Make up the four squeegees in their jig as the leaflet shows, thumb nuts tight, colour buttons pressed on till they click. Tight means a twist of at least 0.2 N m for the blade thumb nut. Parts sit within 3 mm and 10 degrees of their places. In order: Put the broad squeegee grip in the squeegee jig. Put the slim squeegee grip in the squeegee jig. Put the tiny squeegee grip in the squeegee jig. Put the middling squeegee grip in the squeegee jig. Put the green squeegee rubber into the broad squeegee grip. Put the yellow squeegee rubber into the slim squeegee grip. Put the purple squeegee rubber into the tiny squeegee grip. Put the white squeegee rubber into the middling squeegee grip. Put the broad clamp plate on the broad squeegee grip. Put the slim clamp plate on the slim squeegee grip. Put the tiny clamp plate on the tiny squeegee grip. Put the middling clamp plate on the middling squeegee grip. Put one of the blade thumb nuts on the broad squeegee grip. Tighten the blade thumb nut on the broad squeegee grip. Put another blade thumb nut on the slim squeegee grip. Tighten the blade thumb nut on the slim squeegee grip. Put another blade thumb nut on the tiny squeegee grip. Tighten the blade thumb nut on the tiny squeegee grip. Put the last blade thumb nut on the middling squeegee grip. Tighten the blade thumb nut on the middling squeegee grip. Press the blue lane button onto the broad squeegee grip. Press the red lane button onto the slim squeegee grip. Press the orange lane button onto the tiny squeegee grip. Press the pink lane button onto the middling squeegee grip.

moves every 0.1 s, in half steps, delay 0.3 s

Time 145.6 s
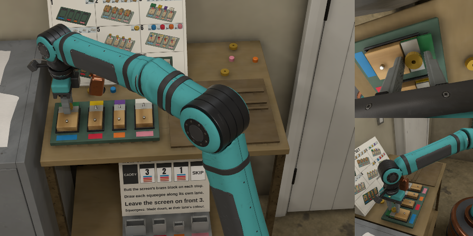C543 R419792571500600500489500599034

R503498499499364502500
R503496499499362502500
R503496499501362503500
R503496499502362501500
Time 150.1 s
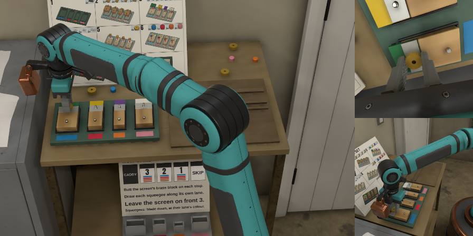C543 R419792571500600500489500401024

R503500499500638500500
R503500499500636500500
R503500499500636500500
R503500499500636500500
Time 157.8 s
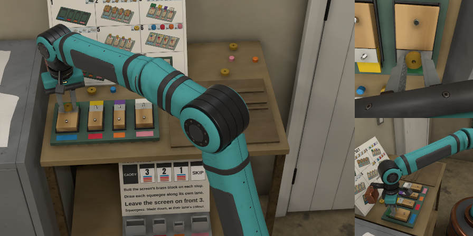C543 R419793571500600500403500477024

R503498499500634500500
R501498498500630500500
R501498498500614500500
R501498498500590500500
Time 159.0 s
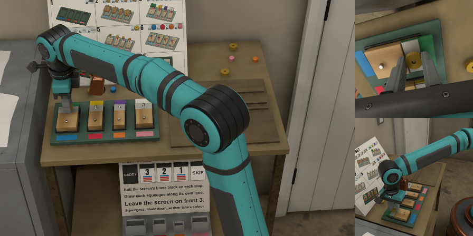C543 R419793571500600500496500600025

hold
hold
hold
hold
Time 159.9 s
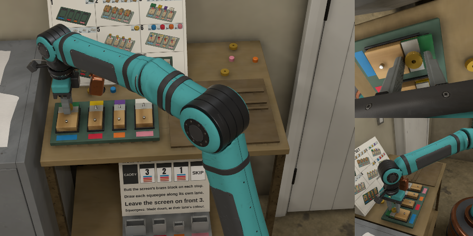C543 R419792571500600500497500600034

R514492523499394502500
R516494524499384502500
R516496524502382501500
R514496523502380501500
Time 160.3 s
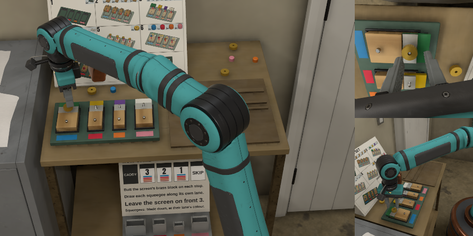C543 R420787573500600500468500595034

R516498524502380501500
R515500526500380500500
R516500524500382500500
R514502523500382500500
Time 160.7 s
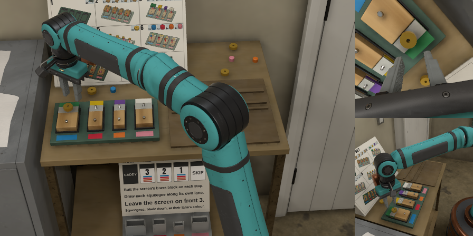C543 R422787577500600500414500551034

R516502524500382500500
R515502526502380501500
R515502526501380503500
R515502526499380502500
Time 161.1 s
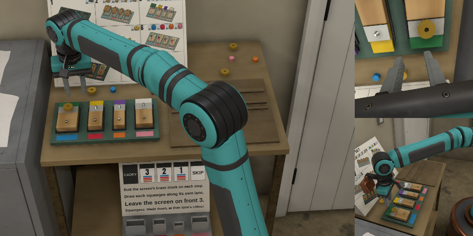C543 R424788582500600500404500472034

R515502526500382500500
R515504526500382500500
R516504524500382500500
R516504524500380500500
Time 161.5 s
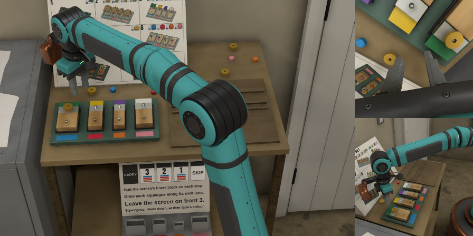C543 R427789587500600500447500415034

R513504525500380500500
R513506525500380500500
R515508526500382500500
R515510526500382500500
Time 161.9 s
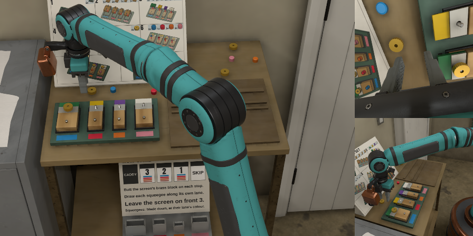C543 R429790592500600500516500401034

R516510524500384500500
R513512521500396500500
R511514515500416500500
R507510509500448500500
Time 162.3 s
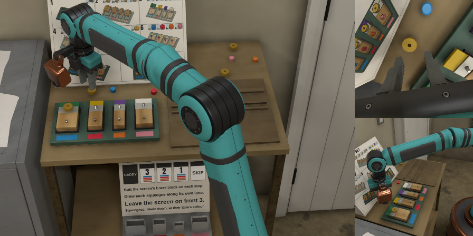C543 R431792596500600500578500437034

hold
hold
hold
R503508499
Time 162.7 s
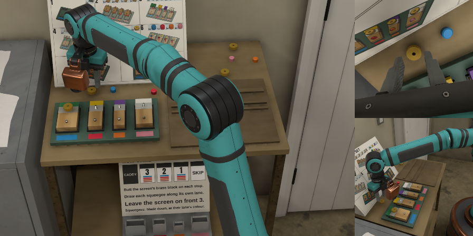C543 R432794599500600500598500478034

R503518499
R503528499
R503526499
R503520499
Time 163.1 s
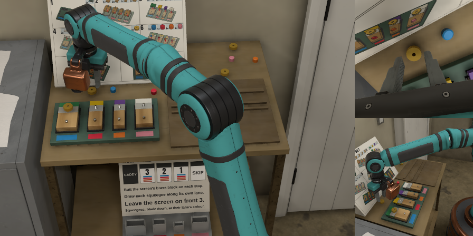C543 R432795599500600500598500480034

R503514499
hold
hold
hold
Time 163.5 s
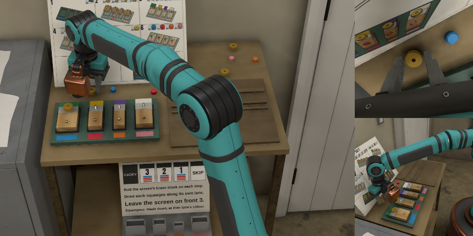C543 R432800599500600500598500480034

R503498499500500500466
hold
hold
hold
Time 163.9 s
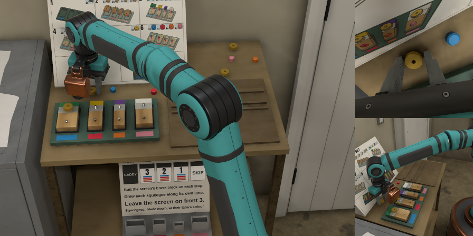C543 R432801599500600500598500480034

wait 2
R503492499
R502484496
R505468487500504500500
R509454469500508500500
R517442440500516500500
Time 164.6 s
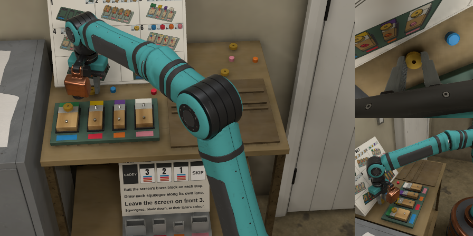C543 R432801599500600500598500480024

R524438412500524500500
R528444392500530500500
R528456391500532500500
R523480408499526502500
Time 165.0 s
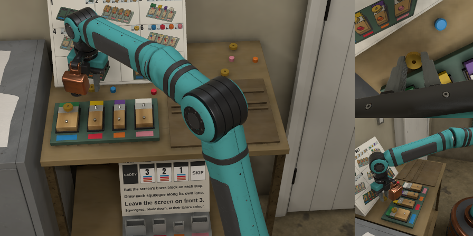C543 R434793593500600500597500474024

R517502433499518502500
R510510465
R506506485498504499500
hold
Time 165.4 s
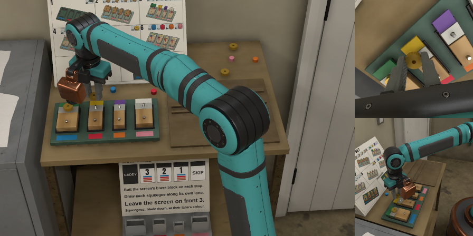C543 R438787575500600501590500457024

hold
hold
R503498499
R503502499
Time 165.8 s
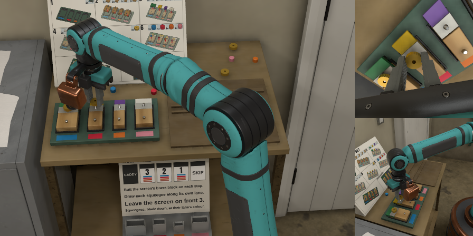C543 R439789572500600500589500455024

R502508501
R502510501
R503512499
R503510499
R503506497
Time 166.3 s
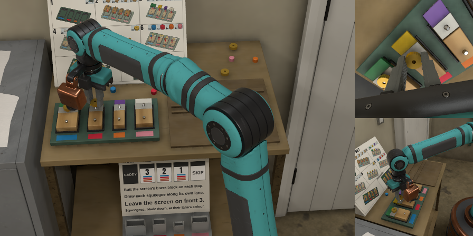C543 R439790572500600500589500455024

R503502499
hold
hold
R503500499500546500500
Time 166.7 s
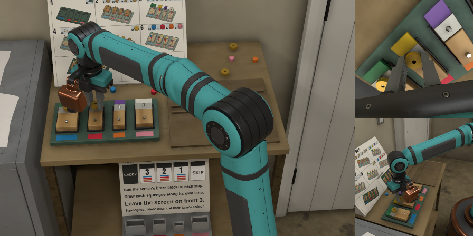C543 R439791572500600500589500455024

R503500499500590500500
R503500499500626500500
R503500499500632500500
R503500499500634500500
R503500499500634500500
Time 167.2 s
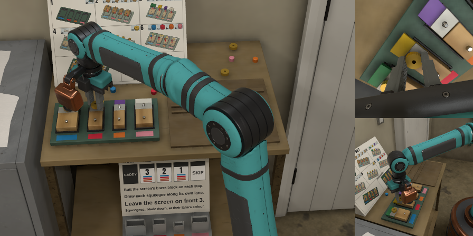C543 R439791572500600500583500444024

R503500499500634500500
R503500499500634500500
R503500499500634500500
R502500501500634500500
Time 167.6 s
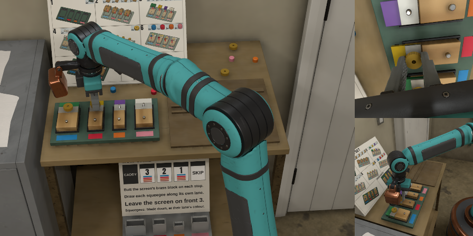C543 R439792572500600500518500402024

R502500501500634500500
R502500501500634500500
R503500499503634499500
R503500499503634499500
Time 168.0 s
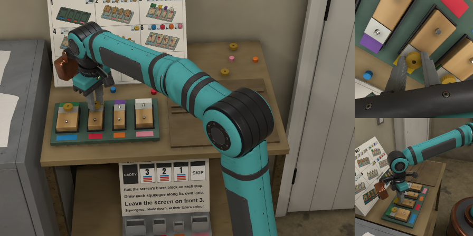C543 R439792572500600500441500419024

R502500501500634500500
R502500501500634500500
R502500501500634500500
R502500501500634500500
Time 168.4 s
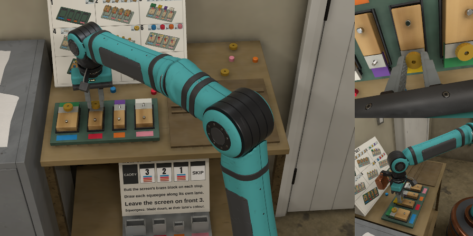C543 R439792572500600500400500497024

R502500501500634500500
R502500501500634500500
R503500499500634500500
R503500499500632500500
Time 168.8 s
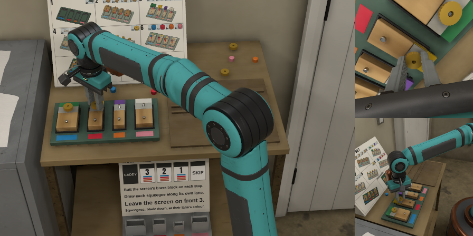C543 R439792572500600500429500570024

R503500499500616500500
R503500499500596500500
R503500499500560500500
hold
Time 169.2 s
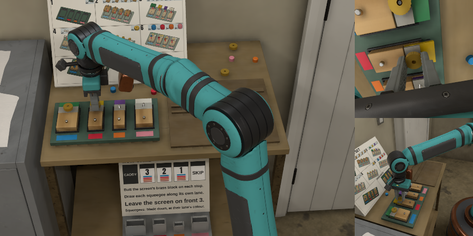C543 R439792572500600500501500600024

hold
hold
R503500499500500500515
R503500499500500500510
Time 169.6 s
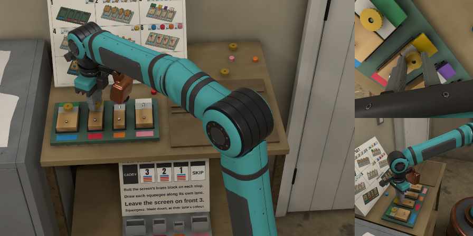C543 R439792572500600500544500590024

hold
hold
R503496499502492501500
R503498499502454501500
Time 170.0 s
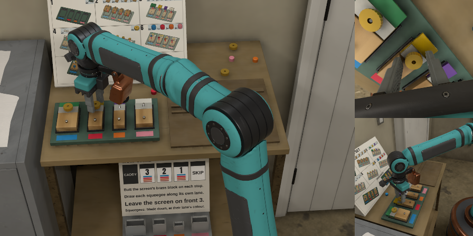C543 R439792572500600500544500590039

R503498499500410500500
R503498499500376500500
R502496501500364500500
R503496499500362500500
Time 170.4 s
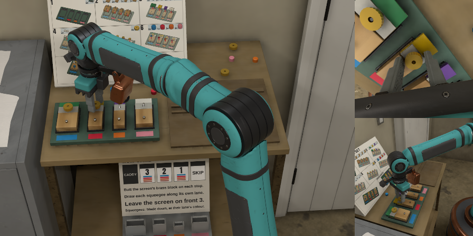C543 R439792572500600500537500593034

R503496499500364500500
R503498499500364500500
R503496499502364501500
R503496499502362501500
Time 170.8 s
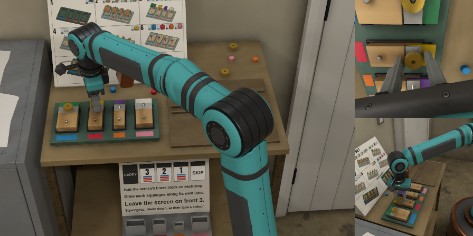C543 R439792572500600500471500596034

R503496499502364501500
R503498499500364500500
R503498499500364500500
R501496498500362500500
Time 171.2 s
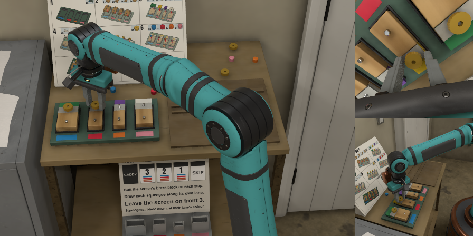C543 R439792572500600500406500534034

R503496499499362502500
R503496499499364502500
R503498499500364500500
R503496499500364500500
